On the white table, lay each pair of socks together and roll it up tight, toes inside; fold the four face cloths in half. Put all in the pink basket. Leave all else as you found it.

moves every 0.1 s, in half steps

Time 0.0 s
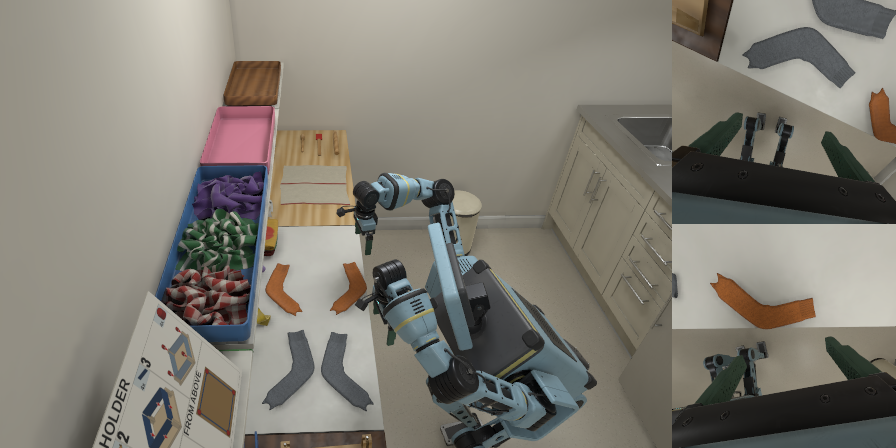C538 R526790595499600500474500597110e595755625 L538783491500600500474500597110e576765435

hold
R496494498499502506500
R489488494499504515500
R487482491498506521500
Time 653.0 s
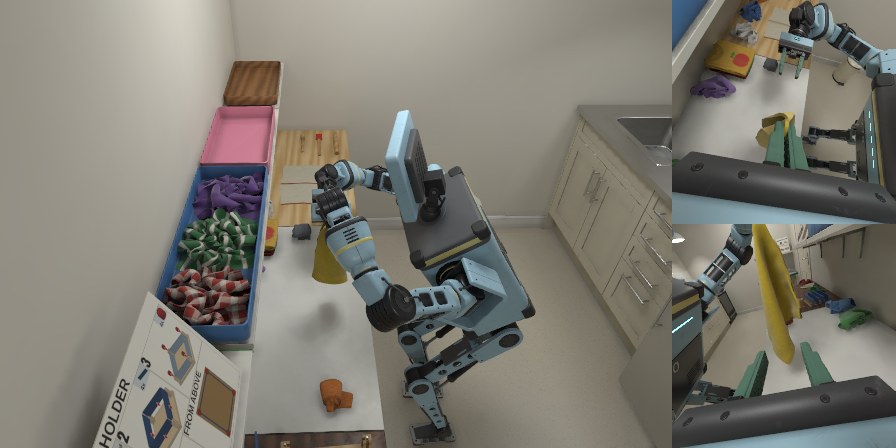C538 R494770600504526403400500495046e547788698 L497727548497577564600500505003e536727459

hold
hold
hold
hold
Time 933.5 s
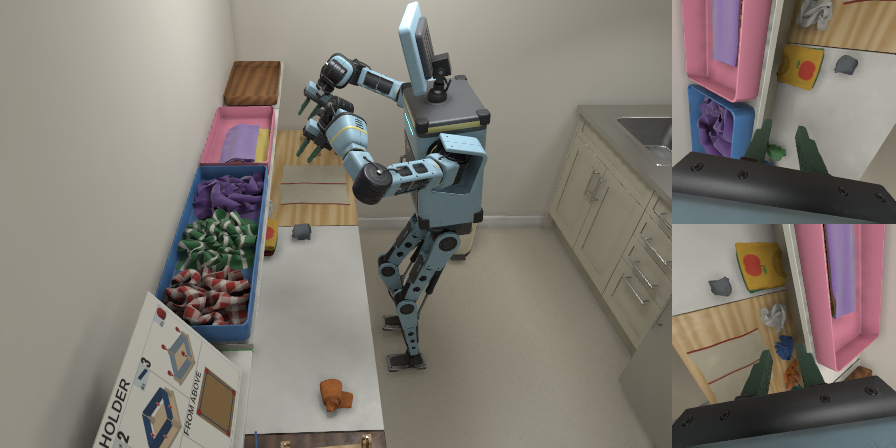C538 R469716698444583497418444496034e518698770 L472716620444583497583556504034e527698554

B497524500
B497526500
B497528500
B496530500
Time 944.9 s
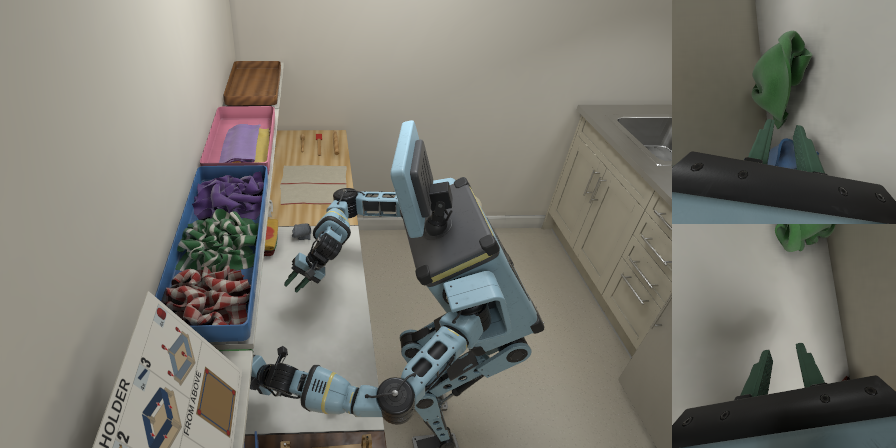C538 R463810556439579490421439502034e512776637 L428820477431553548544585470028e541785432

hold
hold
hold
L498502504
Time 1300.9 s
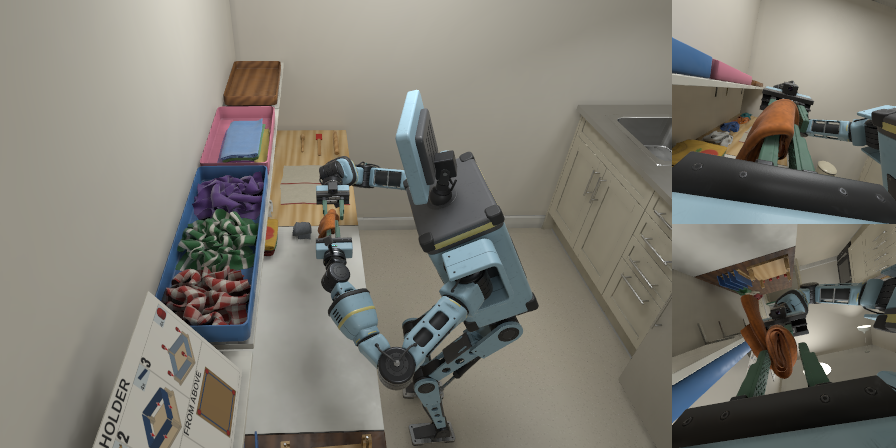C538 R500741566505518402600500505040e530772678 L498741564495483598600499505013e542773448

hold
hold
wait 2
R500500500500500500497
R500500500500500500496
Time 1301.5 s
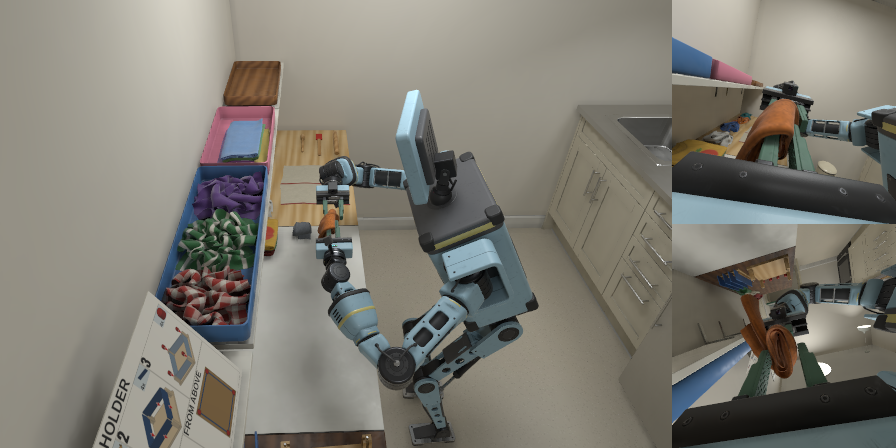C538 R500741566505518402600500505036e530772678 L498741564495483598600499505013e542773448

hold
hold
R500500500500500500497
hold
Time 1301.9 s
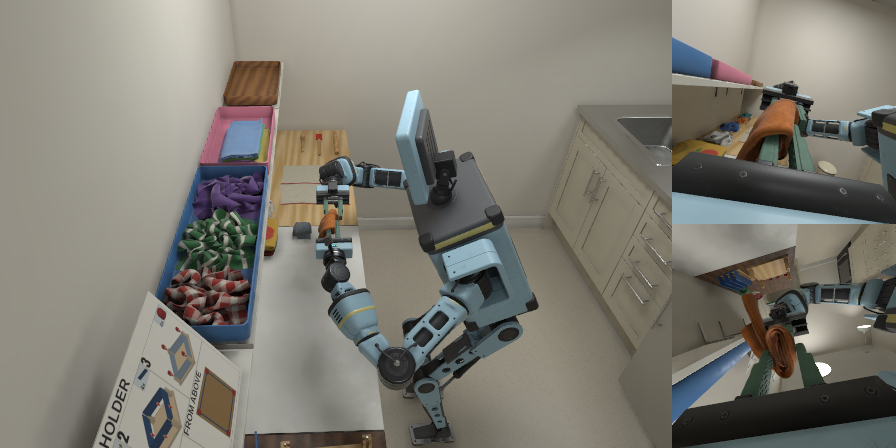C538 R500741566505518402600500505033e530772678 L498741564495483598600499505013e542773448

R500500500500500500497
hold
R500500500500500500497
hold
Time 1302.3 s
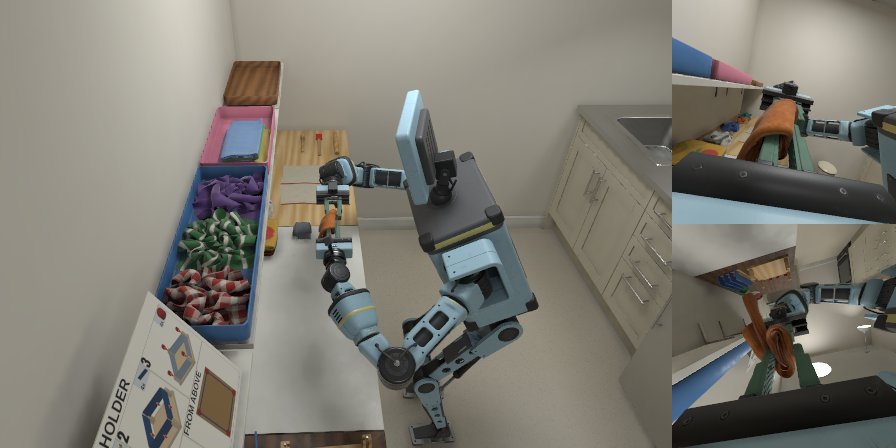C538 R500741566505518402600500505028e530772678 L498741564495483598600499505013e542773448

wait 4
R500500500500500500497
R500500500500500500508
R502500501500500500497
hold
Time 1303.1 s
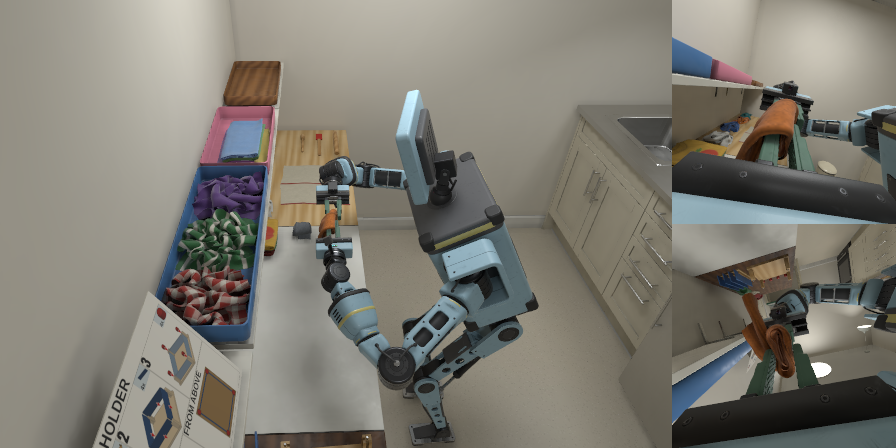C538 R500741566504518402600500505022e530772678 L498741564495483598600499505013e542773448

R500500500500500500497
hold
R501500498500500500497
hold
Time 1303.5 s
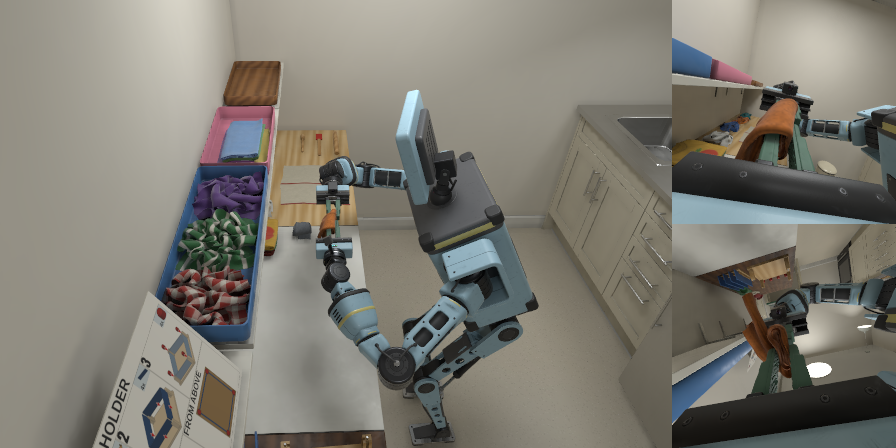C538 R500741566504517402600500504017e530772678 L498741564496483598600499504013e542773448

R500500500500498500497
R500500500
hold
R502500501500500500497
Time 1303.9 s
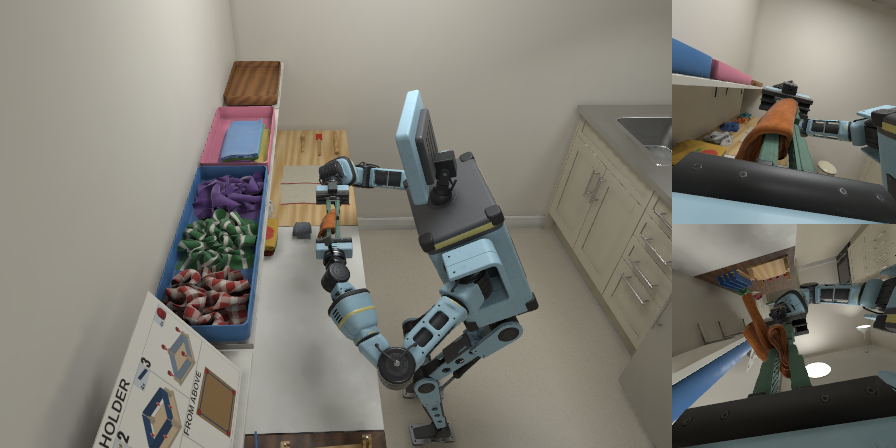C538 R500741566505517402600500505014e530772678 L499741564496483598600499504013e542773448

hold
hold
R501500498
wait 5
L500500500500498500510
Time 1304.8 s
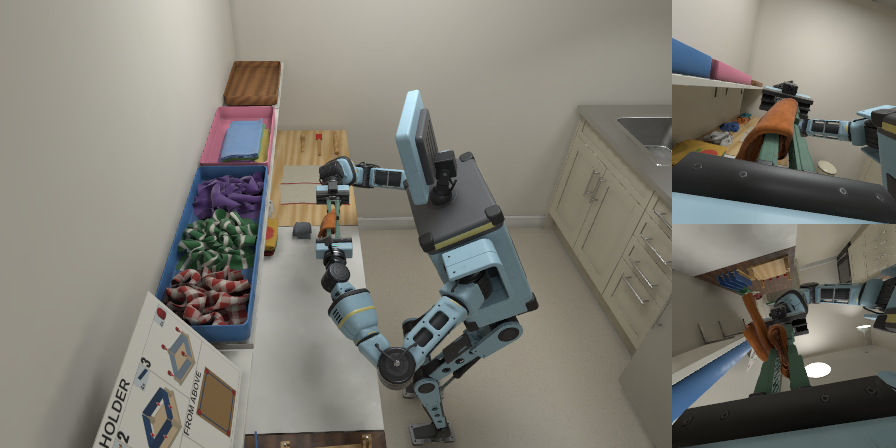C538 R500741566505517402600500505013e530772678 L499741564496483598600499504013e542773448

L500500500500498500506
hold
hold
hold
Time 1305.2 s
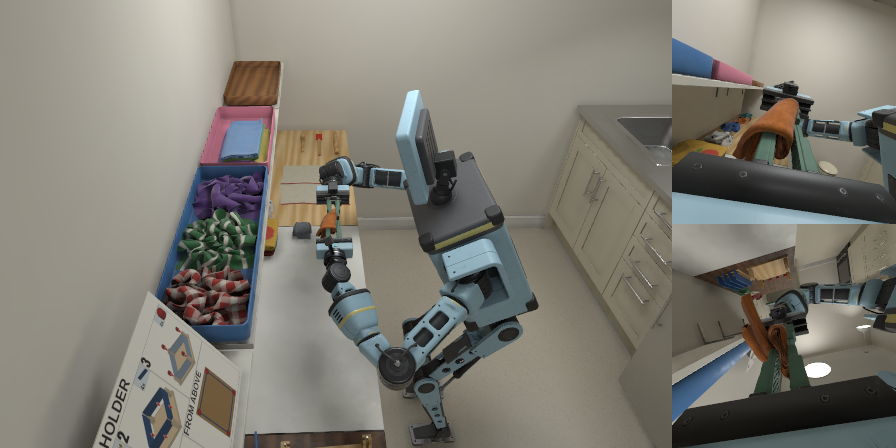C538 R500741566505518402600500505013e530772678 L499741564495483598600499505019e542773447

L500500496
L499502488
L500504479
L500504475
